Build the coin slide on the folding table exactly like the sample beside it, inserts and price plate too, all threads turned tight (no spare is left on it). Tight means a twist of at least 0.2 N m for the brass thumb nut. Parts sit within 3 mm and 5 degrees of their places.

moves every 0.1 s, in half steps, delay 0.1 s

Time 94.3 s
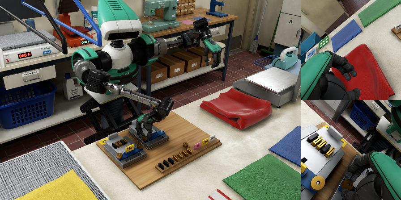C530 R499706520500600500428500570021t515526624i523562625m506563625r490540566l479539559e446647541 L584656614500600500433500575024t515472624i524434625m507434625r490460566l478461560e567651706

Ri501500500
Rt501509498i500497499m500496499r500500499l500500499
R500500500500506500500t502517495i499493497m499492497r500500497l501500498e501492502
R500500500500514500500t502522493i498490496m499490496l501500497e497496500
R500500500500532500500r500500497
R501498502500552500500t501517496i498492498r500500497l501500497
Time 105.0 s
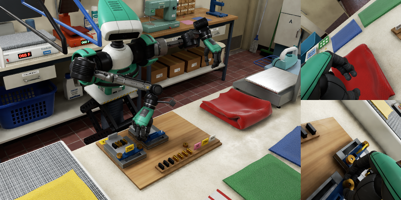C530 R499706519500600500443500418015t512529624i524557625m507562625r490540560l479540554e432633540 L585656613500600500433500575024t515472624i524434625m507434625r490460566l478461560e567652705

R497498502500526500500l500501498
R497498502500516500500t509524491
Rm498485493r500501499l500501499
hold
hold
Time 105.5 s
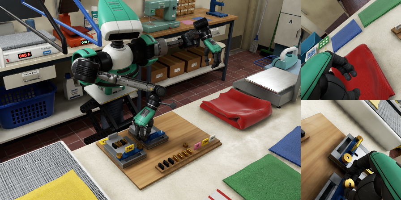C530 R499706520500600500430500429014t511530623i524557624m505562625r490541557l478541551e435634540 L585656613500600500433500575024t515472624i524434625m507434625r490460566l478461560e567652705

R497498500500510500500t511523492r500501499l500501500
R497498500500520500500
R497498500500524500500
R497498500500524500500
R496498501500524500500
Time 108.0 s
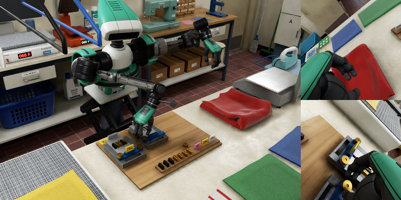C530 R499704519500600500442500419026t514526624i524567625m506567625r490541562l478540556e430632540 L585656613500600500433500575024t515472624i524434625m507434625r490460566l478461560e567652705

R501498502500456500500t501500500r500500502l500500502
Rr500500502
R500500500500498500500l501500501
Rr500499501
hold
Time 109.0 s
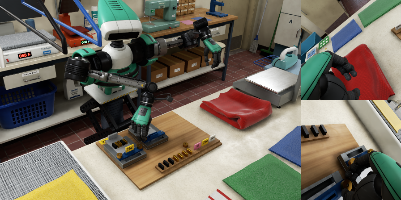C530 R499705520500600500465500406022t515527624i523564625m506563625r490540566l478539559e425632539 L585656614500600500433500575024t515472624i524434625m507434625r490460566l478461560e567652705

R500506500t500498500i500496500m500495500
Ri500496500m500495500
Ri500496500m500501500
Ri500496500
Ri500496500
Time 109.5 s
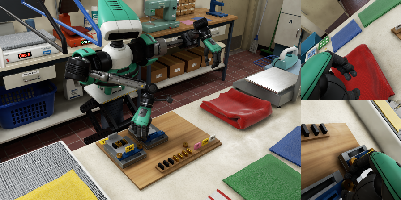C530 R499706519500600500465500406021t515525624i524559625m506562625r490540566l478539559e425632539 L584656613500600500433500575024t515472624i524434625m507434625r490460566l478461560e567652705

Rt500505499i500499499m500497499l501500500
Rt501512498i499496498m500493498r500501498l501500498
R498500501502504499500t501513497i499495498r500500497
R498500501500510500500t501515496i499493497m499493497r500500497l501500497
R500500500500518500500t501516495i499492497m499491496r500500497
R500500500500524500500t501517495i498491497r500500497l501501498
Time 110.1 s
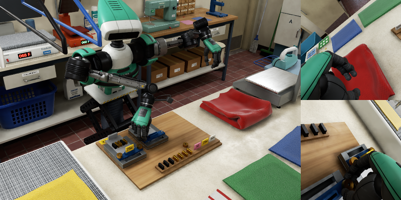C530 R499706520500600500461500408016t515528624i524558625m506560625r490540563l479539557e427632539 L585656614500600500433500575024t515472624i524434625m507434625r490460566l478461560e567652705

R498498501500526500500r500500497l500500498
R498498501500528500500m500490496r500500497l500500498
R498500501500528500500t504518494l500500498
R498500501500528500500t505521494i498491497m499488495r500501497l500501498
R500498503500528500500t506524492i498491496m499487493l500501498
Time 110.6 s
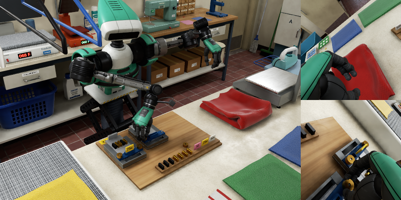C530 R499706519500600500440500420015t512528624i523557625m507561625r490540559l479540553e432634539 L585656613500600500433500575024t515472624i524434625m507434625r490460566l478461560e567652705

R498498501500526500500t506524492i498490496m499485493
R497500502500516500500t507524491r500501499l500501499
Rt508524492i499492497e505494504
R498498504
Rt509524492r500501499
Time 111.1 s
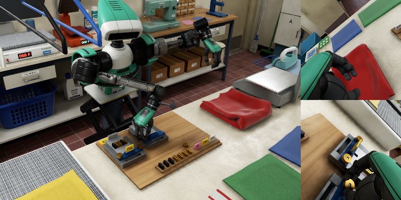C530 R499706519500600500430500429014t511529623i523556624m507561625r490541557l478541551e434634540 L585656613500600500433500575024t515472624i524434625m507434625r490460566l478461560e567652705

R497500502500502500500
R497498502500510500500m498483492r499502499
R497498502500518500500
R498500501500524500500
R497498502500526500500t510524492
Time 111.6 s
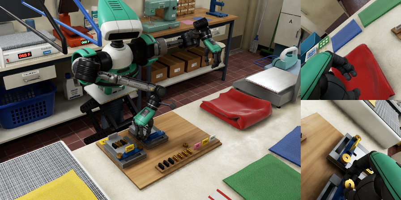C530 R499706519500600500425500434014t512529624i524555624m507562626r490543556l478541551e436634540 L585656613500600500433500575024t515472624i524434625m507434625r490460566l478461560e567652705

R498498504500526500500
R497498502500524500500
R498498501500524500500
R498498501500524500500t511524491
hold
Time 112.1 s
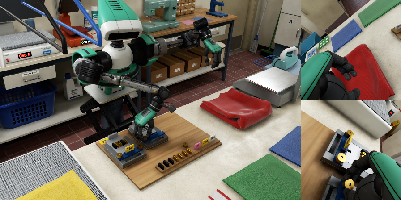C530 R499706519500600500414500450014t511529624i524555624m506562626r490543556l478541551e439636541 L585656613500600500433500575024t515472624i524434625m507434625r490460566l478461560e567652705

Rt513524491m499483491
hold
hold
R498498504502496499500t502511497i499497499m499491496
R498498504500492500500t492496501i501501501m500500501
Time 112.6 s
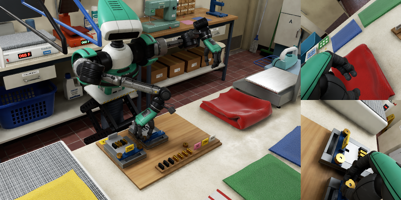C530 R499706519500600500411500455005t524537622i524553624m506561625r490543556l478541551e440637541 L585656613500600500433500575024t515472624i524434625m507434625r490460566l478461560e567652705

R499496506500492500500t489489503i501504501m501502501
R501496507t490488502i501504500m501503500
R501492507t491490502i500504500m500503500
R500488503t491495500i500504500m500503500
R500482500t496496500i500509501m500505500r500498504l500499502
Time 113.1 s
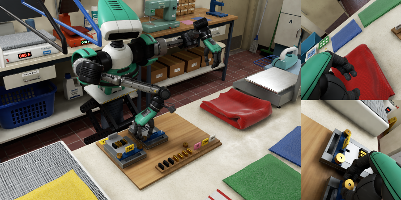C530 R499705520500600500412500452020t516527624i525559625m506564626r490543556l478541551e439636541 L585656614500600500433500575024t515472624i524434625m507434625r490460566l478461560e567652705

R500480500500496500500t499499500i499510500m500503499r500499503l501498505
R500480500500476500500t502501501i499506501r500498507l500499504e482478504
R500484500500454500500r500500504l500500502
R500482500502430499500r500500503l500500502
R500480500502416499500r500500502
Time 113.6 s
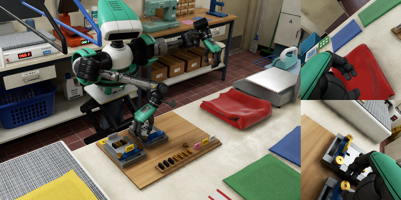C530 R499701520500600500425500434027t514526625i524568626m506568625r490541562l478540556e433632541 L585656614500600500433500575024t515472624i524434625m507434625r490460566l478461560e567652705

R498484501500422500500r500500502l501500502e435482495
R498488501499440498500t500498500i500502500m500502501r500500502l501500502e452484500
R506492501499460498500t500494500i500506500m500506501e467490500
R513498500500470500500i500505500m500505500r500499501e485504497
R524500499500464500500l500500501e490504497
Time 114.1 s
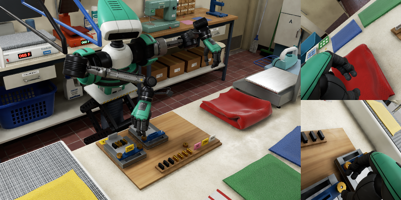C530 R499698520500600500471500404034t514522625i524572626m506572626r490541565l478540559e422629540 L584656614500600500433500575024t515472624i524434625m507434625r490460566l478461560e567652705

R534502499500450500500r500499501e488504497
R547500499500432500500e482506496
R556500500502418499500e479514493
R560502499502412499500e478518492
R562500498500410497500e483522491
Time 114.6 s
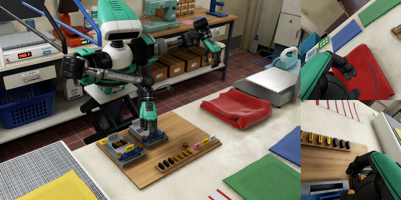C530 R510698520499600501525501403038t514520625i524573626m506573625r490540566l478540559e419632538 L584656614500600500433500575024t515472624i524434625m507434625r490460566l478461560e567652705

R560500496500408497500e488522491
R560500499500408497500e495526491
R560500499500410497500e513530490
R562502498502410499500e525536490
R560500496502410499500
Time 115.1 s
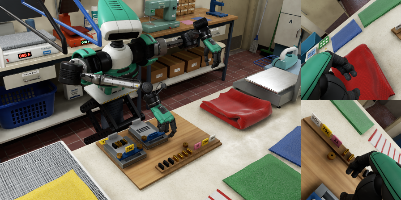C530 R526698519499600500587501451038t514520625i524573626m506573625r490540566l478540559e421638536 L584656614500600500433500575024t515472624i524434625m507434625r490460566l478461560e567652705

R559500497500410497500
R559500497500410497500
R560500499502410499500
R553504499502416499500
R541508501500428497500
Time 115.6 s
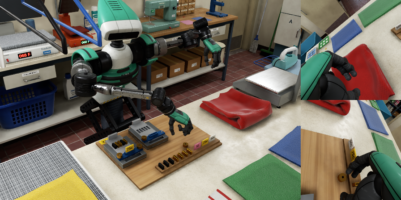C530 R541698519499600500596501526038t514520625i524573626m506573625r490540566l478540559e443652538 L584656613500600500433500575024t515472624i524434625m507434625r490460566l478461560e567652705

R526522500500456497500
R516532501499482498500
R506526498
R500510497
R499500498500500500500
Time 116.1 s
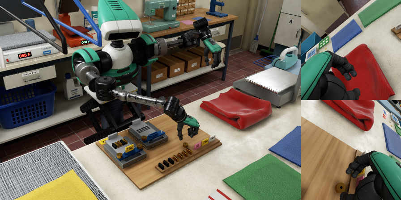C530 R546704519500600500586500551038t514520625i524573626m506573625r490540566l478540559e454657543 L584656613500600500433500575024t515472624i524434625m507434625r490460566l478461560e567652705

hold
hold
R502514499
R502528499
R502536499
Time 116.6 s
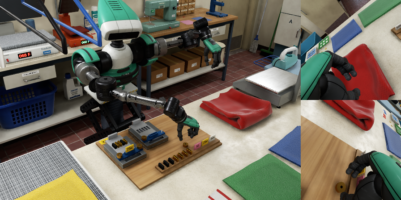C530 R546706519499600500586500551038t514520625i524573626m506573625r490540566l478540559e454658544 L584656614500600500433500575024t515472624i524434625m507434625r490460566l478461560e567652705

R502534499t501502500i500499500
R502532499m500499500e502508503
R500526500
R500516500
hold
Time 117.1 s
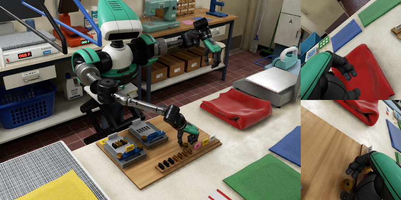C530 R547714519499600500586500551035t515522625i524572626m506572625r490540566l478540559e455661544 L585656614500600500433500575024t515472624i524434625m507434625r490460566l478461560e567652705

hold
Rt500503500i500496500m500498500
Rt500506500i500494500m500495500
Ri500494500
Rt500505500i500494500m500495500
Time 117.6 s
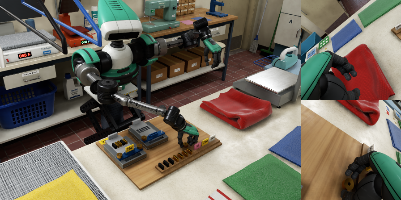C530 R547714519500600500586500551027t515526625i524568626m506569625r490540566l478540559e455661544 L584656614500600500433500575024t515472624i524434625m507434625r490460566l478461560e567652705

Rt500505500i500494500m500495500
Rt500505500i500494500m500495500
Rt500500499i500498499m500495500
Rt500505499i499497499m500499500
Rt501512496i499495498m500497498r500500498l501500498
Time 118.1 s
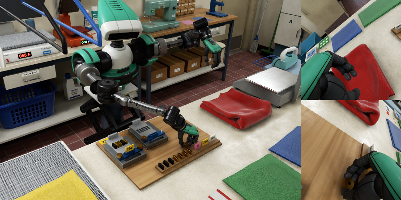C530 R547714519500600500586500551019t515528625i524562626m506563626r490540566l478540559e455661544 L584656614500600500433500575024t515472624i524434625m507434625r490460566l478461560e567652705

Rt501515496i499494499m500496498r500500497
Ri499493498r500500497l501500497
Rt501512497m500494498r500500497
Rr500500497l501500498
Rr500500497l500500498
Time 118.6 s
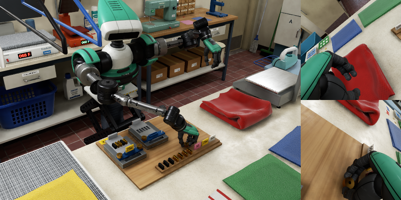C530 R547714519500600500586500551017t515531624i524561626m506564625r490540562l479540556e455661544 L585656614500600500433500575024t515472624i524434625m507434625r490460566l478461560e567652705

hold
R498496501r500501497l500500498
R498480501
R498458501r500501497l500501498
R495438504
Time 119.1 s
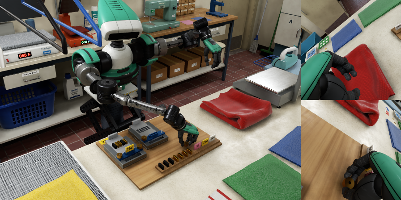C530 R546711519500600500586500551017t515531624i524561626m506563625r490541558l478540553e455659544 L585656613500600500433500575024t515472624i524434625m507434625r490460566l478461560e567652705

R488430507500496500500
R480442510500478500500r500501499l500501499
R472460517500454500500
R463478524500430500500t501513496m499494497r500502499
R455484530500416500500t501515496i499492498m499493497
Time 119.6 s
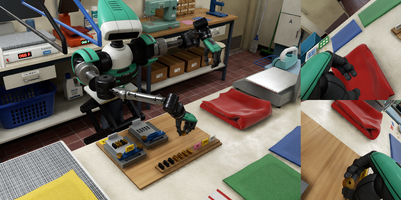C530 R541698522500600499568501573016t515531624i524561626m506563625r490542556l478542551e456655545 L584656613500600500433500575024t515472624i524434625m507434625r490460566l478461560e567652705

R446488535501408502500t502516495i498491497
R443488537501408502500t502517495m500493497
R441490538501408502500
R440492537501408502500e496490498
R445492533501412502500e487478493
